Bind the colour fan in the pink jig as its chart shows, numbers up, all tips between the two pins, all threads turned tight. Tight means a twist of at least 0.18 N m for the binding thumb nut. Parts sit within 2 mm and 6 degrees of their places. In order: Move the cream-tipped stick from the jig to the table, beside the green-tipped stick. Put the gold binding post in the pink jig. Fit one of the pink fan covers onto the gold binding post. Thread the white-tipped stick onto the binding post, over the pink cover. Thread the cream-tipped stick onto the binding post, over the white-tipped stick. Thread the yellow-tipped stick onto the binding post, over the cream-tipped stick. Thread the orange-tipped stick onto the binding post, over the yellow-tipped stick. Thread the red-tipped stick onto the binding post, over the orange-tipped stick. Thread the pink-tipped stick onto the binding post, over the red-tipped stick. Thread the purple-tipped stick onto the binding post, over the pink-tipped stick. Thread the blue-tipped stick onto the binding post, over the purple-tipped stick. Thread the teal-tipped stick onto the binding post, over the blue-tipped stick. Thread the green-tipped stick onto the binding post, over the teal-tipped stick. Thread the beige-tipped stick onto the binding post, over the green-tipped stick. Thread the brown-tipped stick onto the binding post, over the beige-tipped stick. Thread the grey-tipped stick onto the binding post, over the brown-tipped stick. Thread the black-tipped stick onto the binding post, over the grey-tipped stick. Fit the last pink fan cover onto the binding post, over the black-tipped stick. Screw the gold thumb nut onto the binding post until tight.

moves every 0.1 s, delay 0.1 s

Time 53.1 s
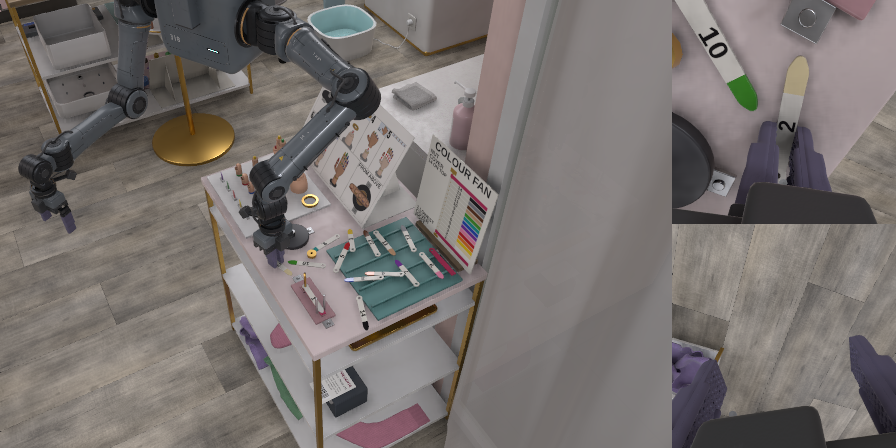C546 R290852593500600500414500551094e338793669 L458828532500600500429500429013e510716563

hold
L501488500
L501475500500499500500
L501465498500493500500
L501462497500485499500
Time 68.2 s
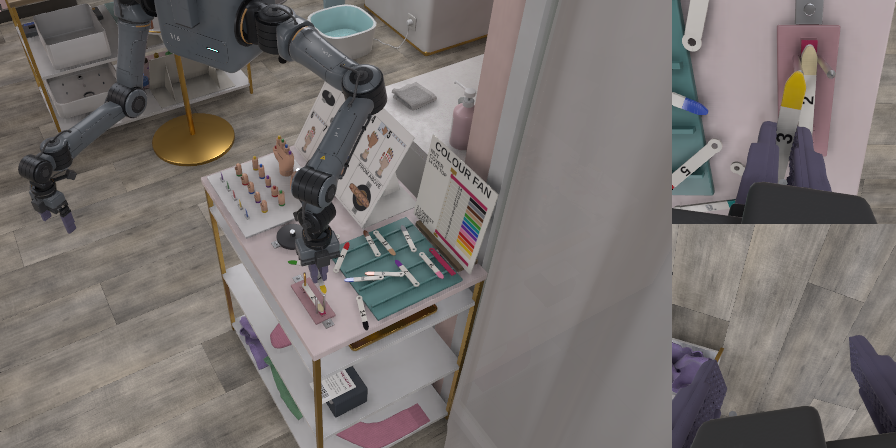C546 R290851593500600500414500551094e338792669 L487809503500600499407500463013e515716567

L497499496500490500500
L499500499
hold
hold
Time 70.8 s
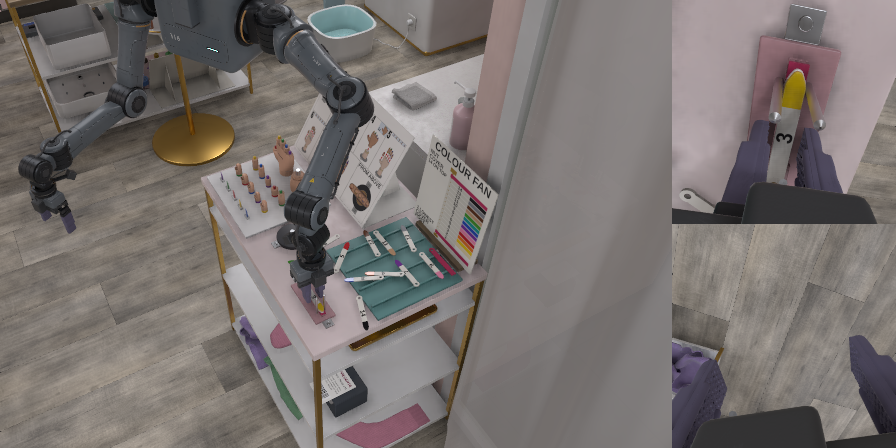C546 R290852593500600500414500551094e338792669 L484822499500600500412500452024e507720561

L509484503499511499500
L517488506498521499500
L525495511498531498500
L529498512498536497500
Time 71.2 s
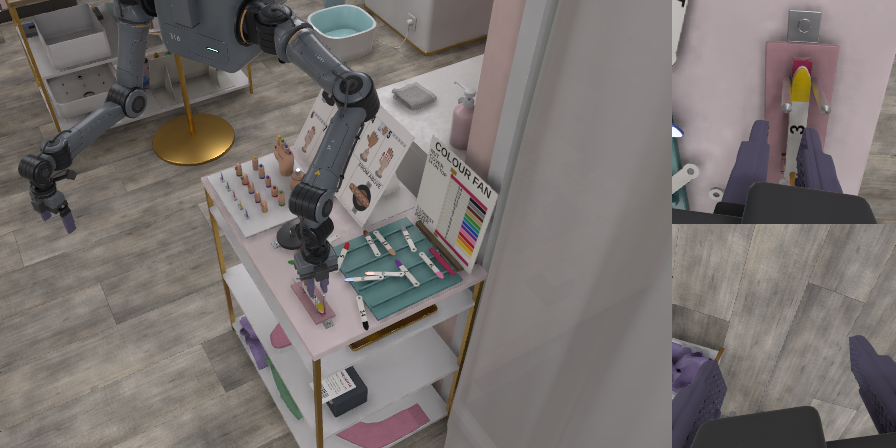C546 R290851593500600500414500551094e338792669 L488818501501600498405500469024e512718564

L529499512498537497500
L529500511498538497500
L529500511499538496500
L529499512499537496500
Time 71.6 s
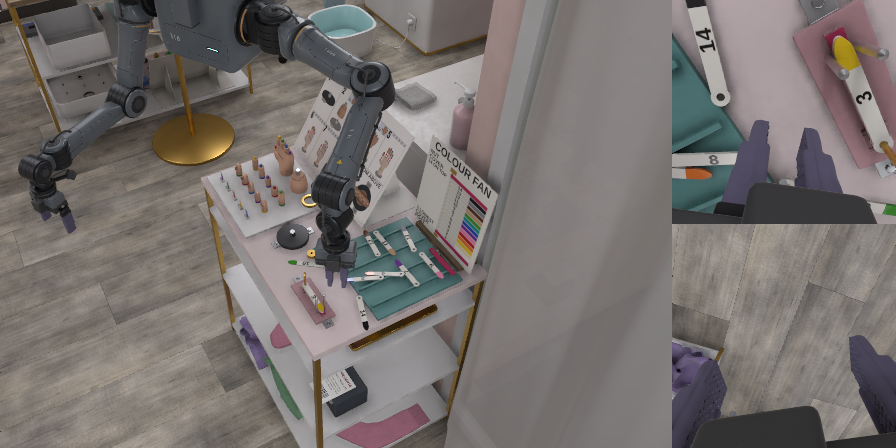C546 R290851593500600500414500551094e338792669 L501817506503600494403504525024e522717573

L529499511499537496500
L530499511499538495500
L529499512499538494500
L529499512499537494500
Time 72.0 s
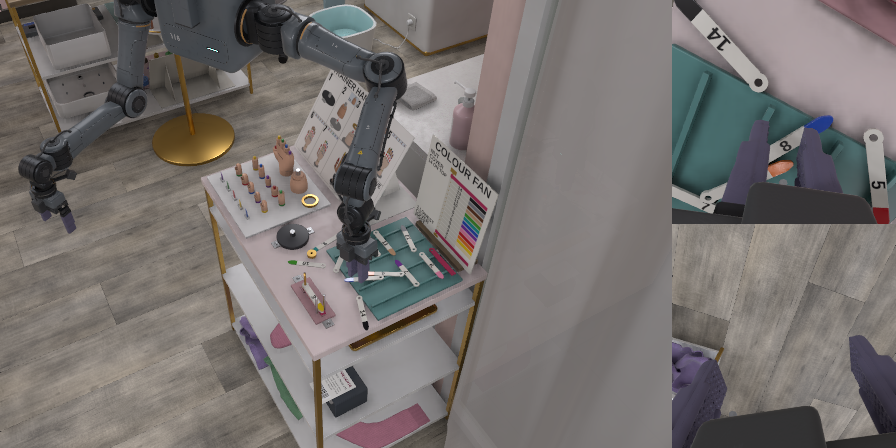C546 R290852593500600500414500551094e338792669 L514817511505599490434511574024e529716582

L529499511499537494500
L528499511500535493500e512501521
L525499510500532493500e510501519
L519499508500525495500e507499515
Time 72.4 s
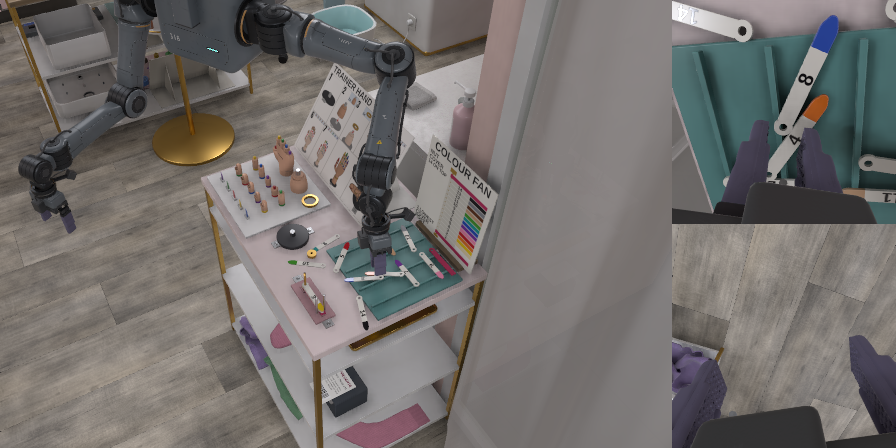C546 R290852593500600500414500551094e338792669 L527816517508599485485516598024e535715591

L513499505500517497500e505498510
L506500502500509498500e502500505
hold
L500500500
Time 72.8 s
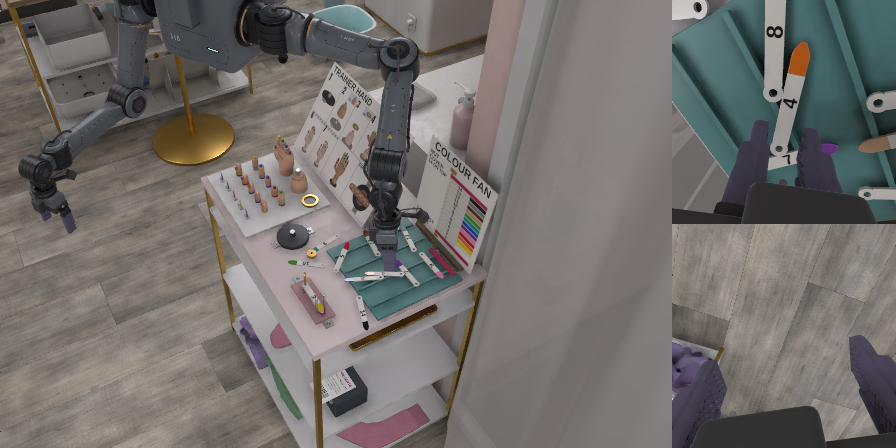C546 R290852593500600500414500551094e338792669 L533816519509598483513516598024e538715596

L500501500500500500500
hold
L500501500
L501507499
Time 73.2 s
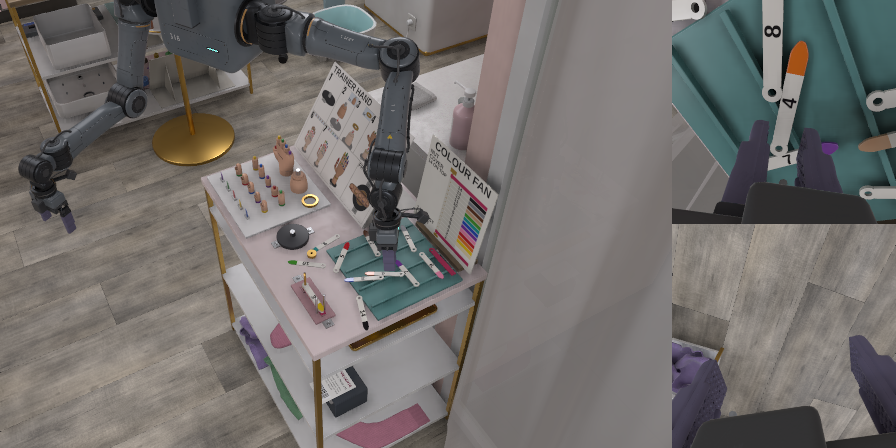C546 R290852593500600500414500551094e338792669 L533816519509598483514516598024e538715596

L502513498
L502514497501501500500
L501512498
L501508499
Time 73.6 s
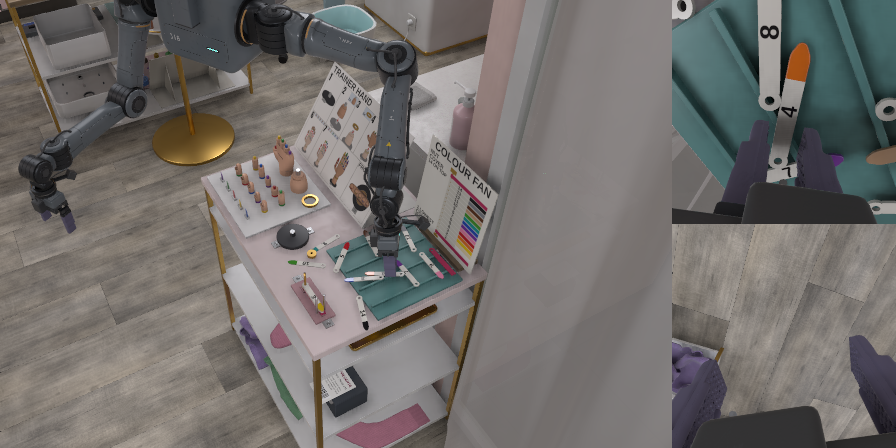C546 R290852593500600500414500551094e338792669 L534822518509598484515515598024e536715593

L501505499
L500503500
hold
hold
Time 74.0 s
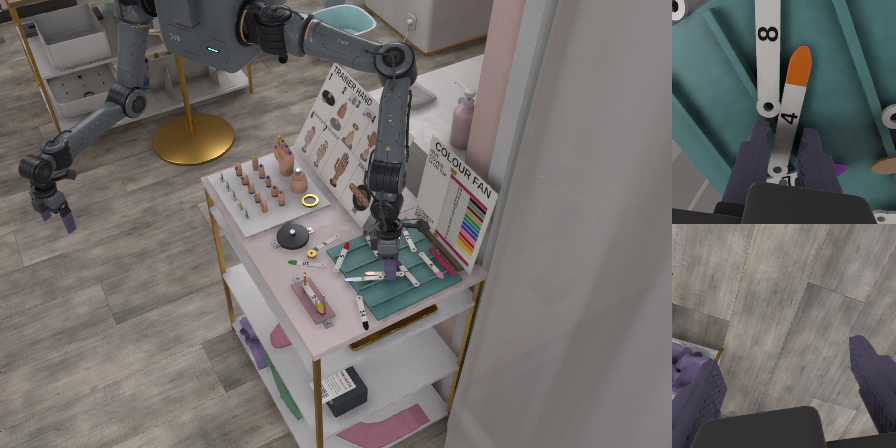C546 R290852593500600500414500551094e338792669 L534824518509598484515515598024e535716592

L500500500500500500476
hold
hold
hold
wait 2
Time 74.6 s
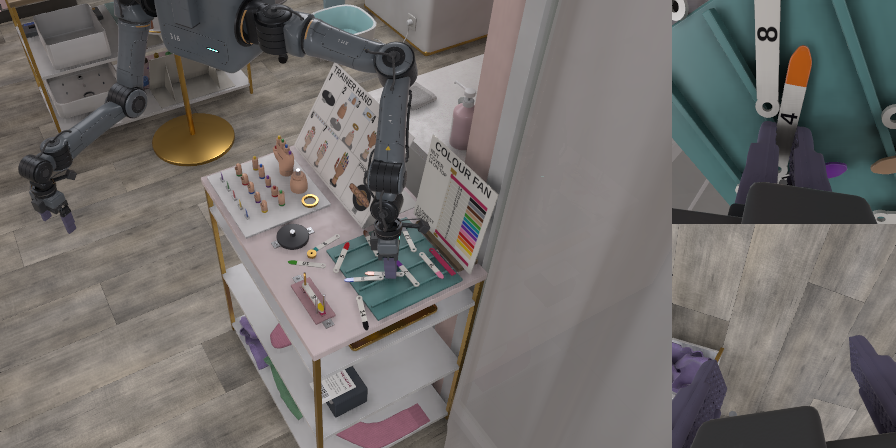C546 R290852593500600500414500551094e338792669 L534824518509598484515515598013e535716592

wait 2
L496491499500495501500
L491483498500489502500
L484485495500479504500
L476491493500469506500
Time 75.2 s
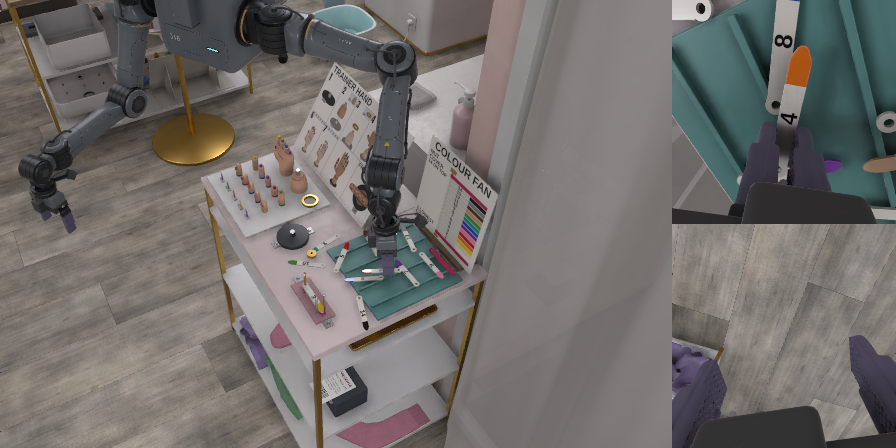C546 R290852593500600500414500551094e338792669 L531819517509598485502515599013e536715592

L470494492500464507500
L470494492500463506500
L471494492500463506500
L471494492501462506500
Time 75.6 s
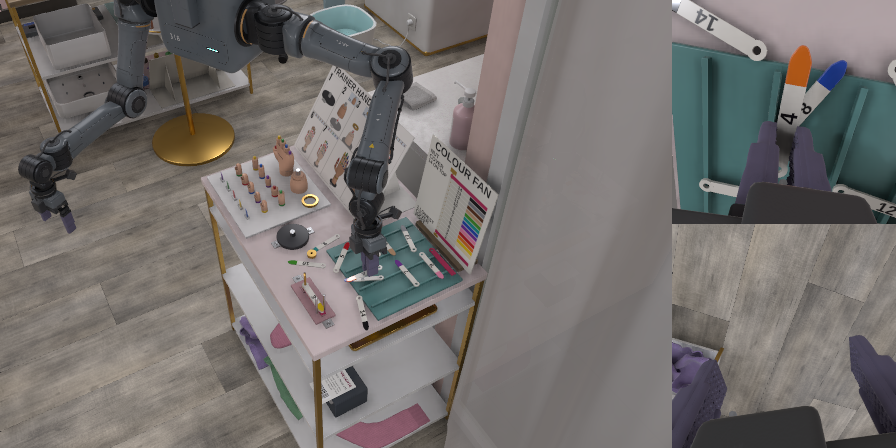C546 R290852593500600500414500551094e338792669 L518816514507599489449513585013e533715587

L471494492501462505500
L471494492501462505500
L471494492501463505500
L471494492502463504500e486497482
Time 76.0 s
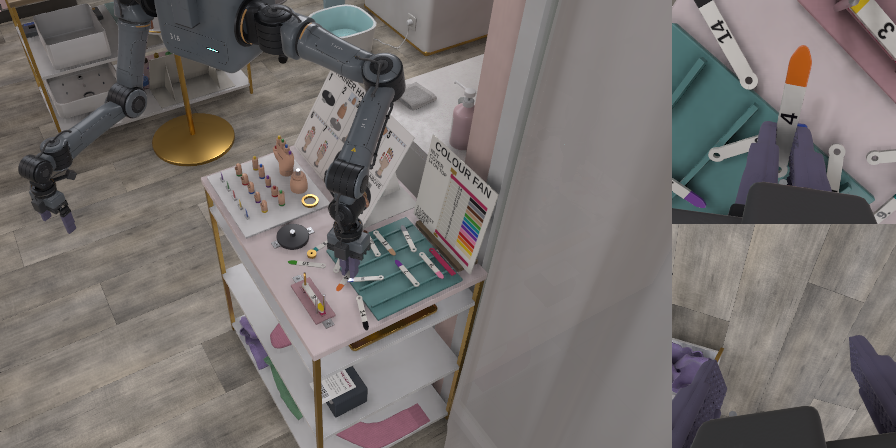C546 R290852593500600500414500551094e338792669 L506813510504600493409507542013e527716579

L471494492502462503500
L471493492502462503500
L472495494502464503500
L475495493502467502500
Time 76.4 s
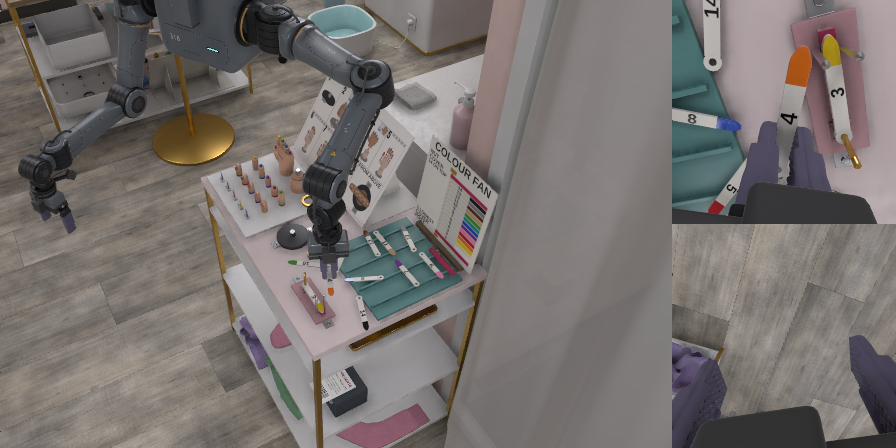C546 R290851593500600500414500551094e338792669 L492810507502600498401501485013e520715571

L480496494502474502500
L486497497501483501500
L494499499501491500500
hold
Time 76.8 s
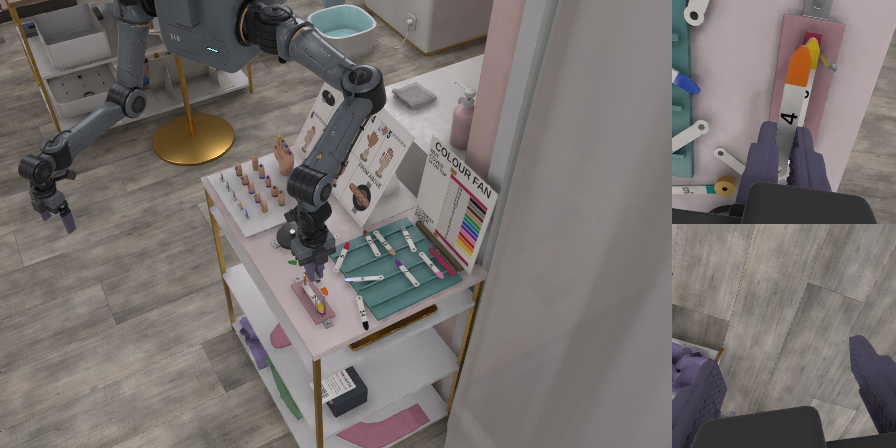C546 R290851593500600500414500551094e338792669 L485809504500600500412500453013e515715567

hold
hold
L495500496
L490501494499501501500
L492502496
